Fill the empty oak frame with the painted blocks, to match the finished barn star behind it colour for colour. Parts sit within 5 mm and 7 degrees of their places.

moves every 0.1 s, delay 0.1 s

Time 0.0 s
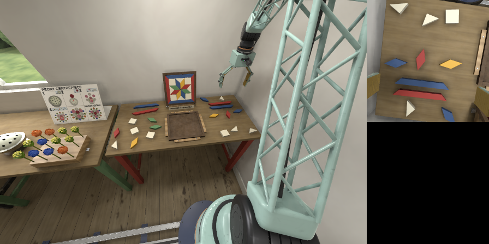C548 R596629455500600500401500486176e577481358

hold
B500505500
B500516500
B500528500
B500532500
B500523500
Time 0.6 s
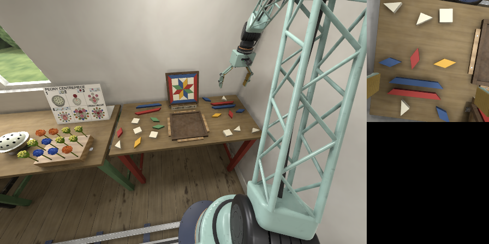C548 R596629455500600500401500486176e579481358

hold
hold
hold
hold
hold
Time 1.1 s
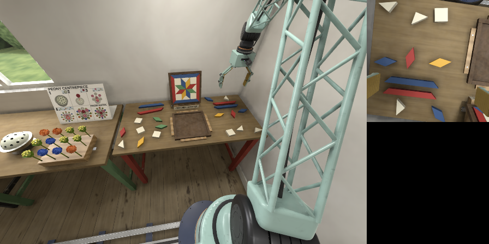C548 R596629455500600500401500486176e576481358

hold
R500503500
R500508500e500508500
R500515500e500516499
R500522500e500522500
R500526500e500523502
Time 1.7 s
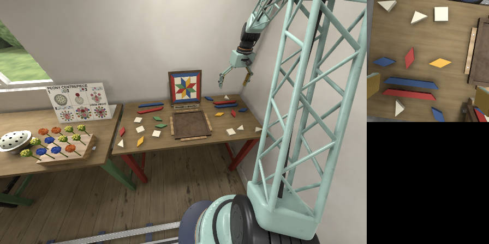C548 R596629455500600500401500486176e577481358

R500526500e500522502
R500522500e500520500
R500519500e500520499
R500520500e500520499
R500520500e500520500
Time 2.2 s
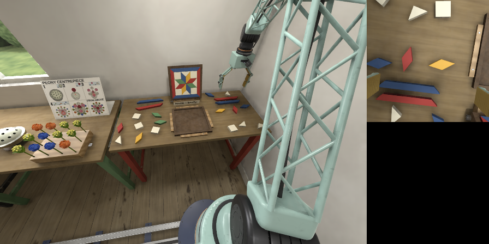C548 R596631455500600500401500486176e577482359

R500519500e500520500
R500520501e500521500
R500520501e500521500
R500521500e500520500
R500519499e500519499
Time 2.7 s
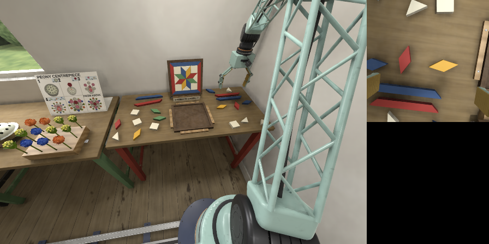C548 R596631455500600500401500486176e577482359

R500516500e499518498
R500509500e499514497
hold
hold
hold
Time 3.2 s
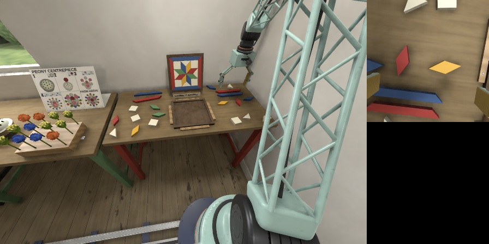C548 R596629455500600500401500486176e576481358

hold
hold
R501507502500498500460
R502514504500494500460
R504520510500487500460
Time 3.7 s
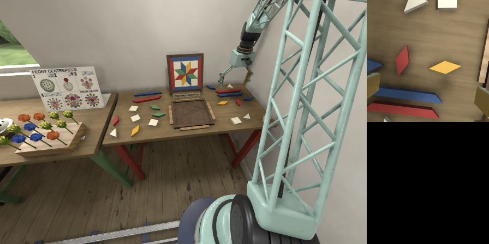C548 R596630456500600500401500485176e577481359

R505520517500479500460
R508516524500470500460
R509508527501465500460
R510502528501463500460
R510501529501463500460
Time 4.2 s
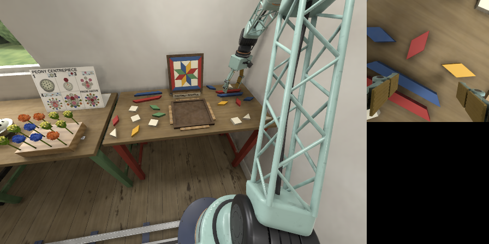C548 R600638465500600499418499443111e579491368

R510501530501463500460
R510501529502463500460
R510503529502463500471
R510503528502464499500
R508505525502469499500
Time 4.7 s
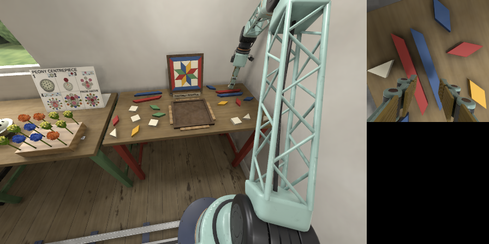C548 R605638481499600499474498403040e583503378

R506505519501475500500
R504505512501484500500
R502504506502492500500
hold
R501500501501500499500
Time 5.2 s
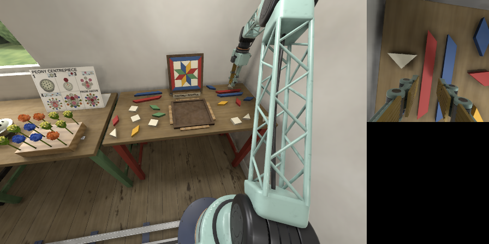C548 R608641490499600499515499401039e585512384

R500501500
hold
hold
hold
R500505500
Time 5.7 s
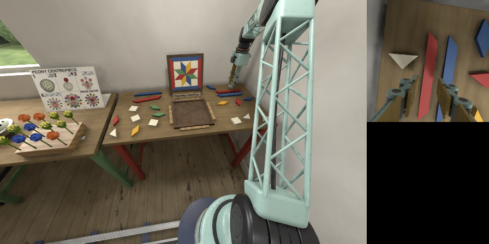C548 R608641490500600500515500401039e584512384

R500512500
R499519500
R499522499501500500500
R499520499
R500515499
